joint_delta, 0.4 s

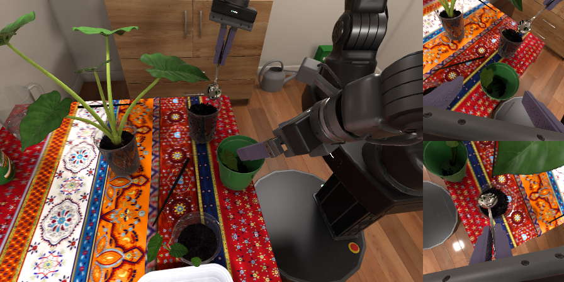R joints 103 9 112 122 -28 53 -60, 448 -202 1007, 22 14 -97, 97 -17 20, 8. L joints -53 -18 -45 136 -6 38 -53, 404 111 1011, 28 -50 -82, -87 -50 0, 110. Torso joints 535. Camera 571 401 1360, -13 -64 -76, -99 13 5

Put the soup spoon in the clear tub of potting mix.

R525345419441687515462492 L500500499500501500499500
